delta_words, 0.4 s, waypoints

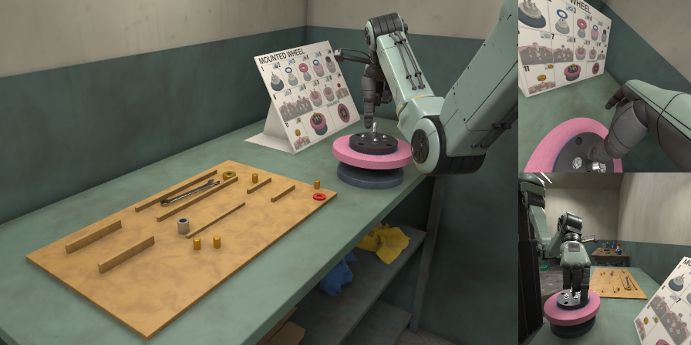R 291 348 1150, 1 100 4, 29 -4 96, 60, tips 20 2 149, 20 110 150, 8 53 90, -13 49 79. Base. Camera 493, 0 41 91, 100 0 0

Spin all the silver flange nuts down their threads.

R right 3 up 19 near 9 ccw 5 close 1t499500500m500500500r500500500 B500500500
